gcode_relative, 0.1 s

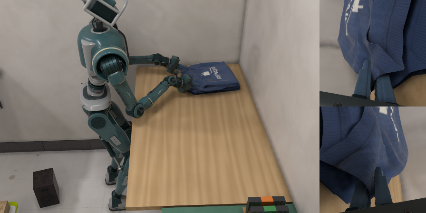R 574 -15 861, 89 17 -43, 44 -3 90, 8. L 562 204 860, 89 -11 -44, -44 2 -90, 7. Base. Camera -19 -1765 2079, 16 79 -60, 97 -22 -3

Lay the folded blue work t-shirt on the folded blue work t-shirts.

T1 G91 G1 X-4.0 Y0.2 Z-0.3 A0.0 B0.0 C0.0 S4.9
T2 G91 G1 X-3.2 Y0.1 Z0.1 A0.0 B0.0 C0.0 S5.8
